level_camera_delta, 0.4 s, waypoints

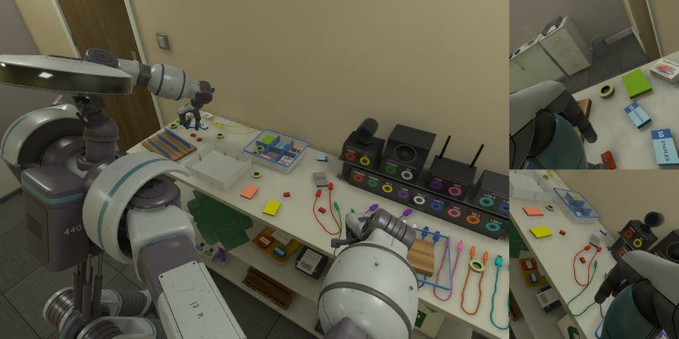R 239 744 510, 2 100 0, 9 0 100, 46, tips 21 13 153, 21 103 154, 8 55 93. L -377 884 1400, 0 100 0, 96 0 -29, 20, tips 22 -30 153, 23 -85 155, 8 -54 93. Base. Camera 943, -3 65 76, 100 5 0

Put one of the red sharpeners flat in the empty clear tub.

R500500500500500500499t500499500i500500500m500500500 L501539500500501501501t500500500i500500500m500500500 B500500500
